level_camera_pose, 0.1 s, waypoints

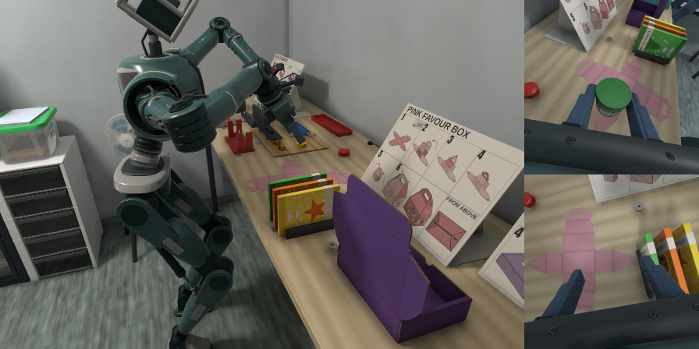R 79 362 950, 48 87 13, 27 0 -96, 76. L 74 383 1265, 39 50 -77, -89 2 -45, 40. Base. Camera 588, -2 46 89, 100 4 0
R520591487548587513527500404076 L518596566539550423411502455040 B500500500

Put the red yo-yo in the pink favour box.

R530598504548587514527500404076 L519602564534550420408501461032
